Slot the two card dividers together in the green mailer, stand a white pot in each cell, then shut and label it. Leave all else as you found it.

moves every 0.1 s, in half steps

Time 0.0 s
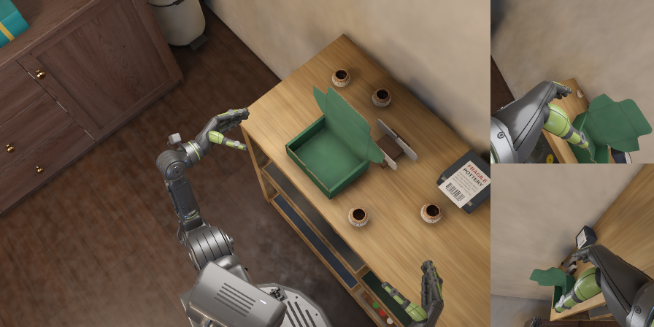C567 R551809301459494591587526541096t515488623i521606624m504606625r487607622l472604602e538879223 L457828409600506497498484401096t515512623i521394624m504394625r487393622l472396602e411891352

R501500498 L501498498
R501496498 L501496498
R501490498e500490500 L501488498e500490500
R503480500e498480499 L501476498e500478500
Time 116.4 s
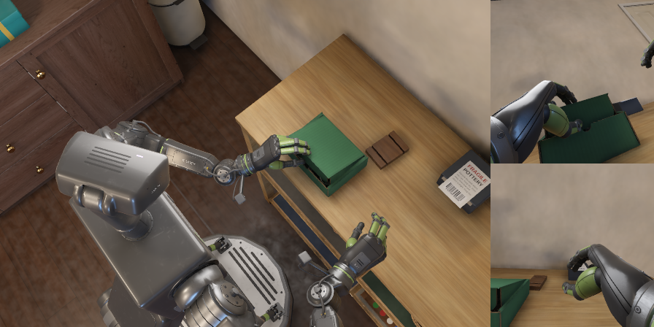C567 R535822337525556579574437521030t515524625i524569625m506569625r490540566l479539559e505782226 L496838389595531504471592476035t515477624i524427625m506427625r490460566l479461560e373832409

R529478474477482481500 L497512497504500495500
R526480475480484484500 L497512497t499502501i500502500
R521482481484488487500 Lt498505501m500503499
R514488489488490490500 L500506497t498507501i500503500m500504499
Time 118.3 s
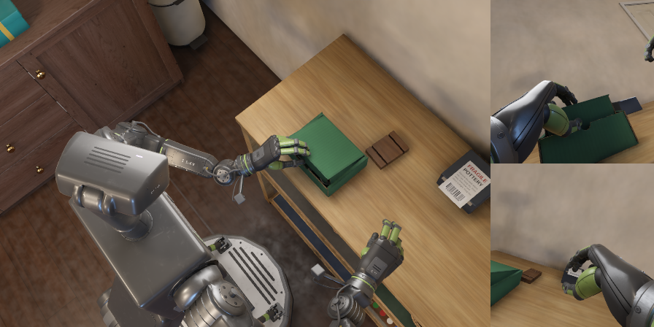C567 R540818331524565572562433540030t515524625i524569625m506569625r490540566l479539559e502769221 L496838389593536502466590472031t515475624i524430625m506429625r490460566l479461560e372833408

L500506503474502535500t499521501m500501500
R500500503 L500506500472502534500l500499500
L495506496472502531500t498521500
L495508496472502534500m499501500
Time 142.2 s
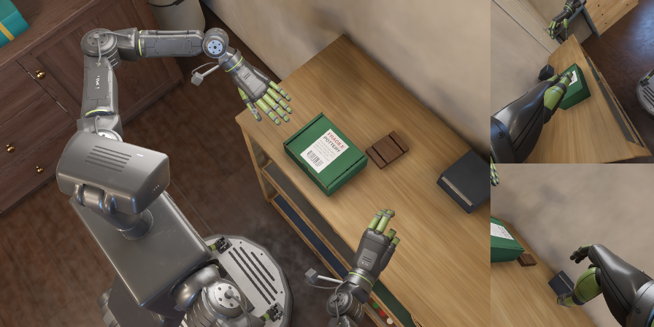C567 R541819331547568556524429566080t515499625i524594625m507594626r490540566l478539560e502769221 L465829428514599494431514570030t555396575i527357597m504347602r483353596l460377585e372775446

L448470545
L461478535
L477486522
L491492508
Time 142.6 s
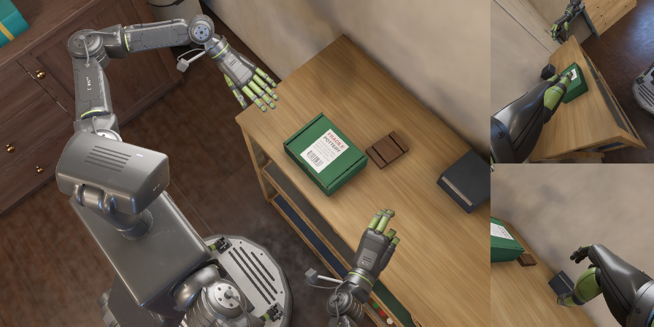C567 R541819331547568556524429566080t515499625i524594625m507594626r490540566l478539560e502769221 L458824435514599494430514570030t555396575i527357597m504347602r483353596l460377585e364773445

L497496500
hold
hold
hold
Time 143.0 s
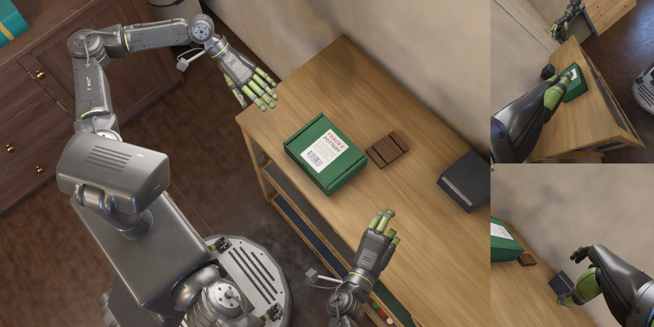C567 R541819331547568556524429566080t515499625i524594625m507594626r490540566l478539560e502769221 L458824435513599494430514570030t555396575i527357597m504347602r483353596l460377585e364773445

hold
hold
hold
hold
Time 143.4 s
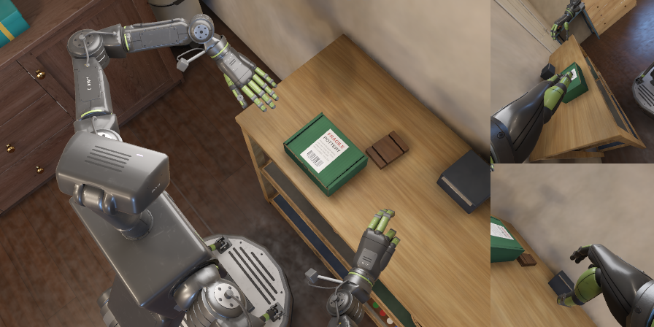C567 R541819331547568556524429566080t515499625i524594625m507594626r490540566l478539560e502769221 L458824435513599494430514570030t555396575i527357597m504347602r483353596l460377585e364773445

done
